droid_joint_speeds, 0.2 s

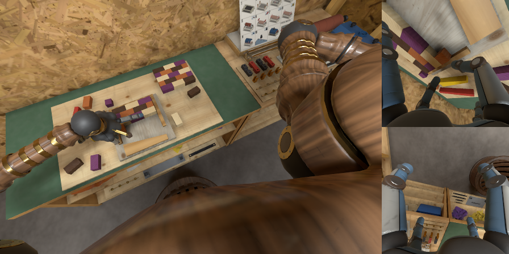R joints 34 74 90 119 104 97 -35, 70 -748 228, 0 0 -100, 46 89 0, 195, tips 0 -110 179, 109 0 179, 0 109 179, -109 0 179. L joints 66 64 -115 134 32 -87 80, 537 202 109, 39 3 -92, -91 -9 -39, 47, tips 0 33 178, 146 0 158, 0 -34 179, -145 0 158. Torso joints 429. Base. Camera 92 -25 836, 39 -15 -91, -37 -93 0

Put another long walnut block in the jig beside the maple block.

[0.00, 0.00, 0.00, 0.00, 0.00, 0.00, 0.00, 0.00, 0.000, 0.000, 0.000, 0.000, 0.000, 0.000, 0.000, 0.000, 0.000, 0.000, 0.000, 0.000, 0.64, 0.20, 0.08, 0.07, 0.63, 0.19, -0.22, 0.76, 0.000, 0.000, 0.000, 0.000, 0.000, 0.000, 0.000, 0.000, 0.000, 0.000, 0.000, 0.000, 0.002, 0.000, 0.000, 0.00]
